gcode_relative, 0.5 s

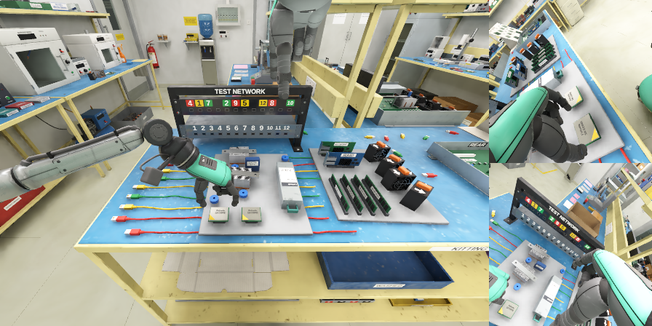R 494 -57 351, 0 0 -100, 100 0 0, 72, tips 15 -12 123, 16 105 124, 6 44 74, -10 40 66, -22 39 60. L 465 67 67, 0 0 -100, -3 100 0, 42, tips 15 -8 125, 16 -86 126, 6 -44 75, -10 -40 66, -22 -39 60. Base. Camera 159 0 432, 79 0 -61, 0 -100 0

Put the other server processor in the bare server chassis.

T1 G91 G1 X0.0 Y0.0 Z0.0 A0.0 B0.0 C0.0 S71.7
T2 G91 G1 X-4.1 Y2.6 Z-27.8 A0.0 B0.0 C-1.8 S41.6
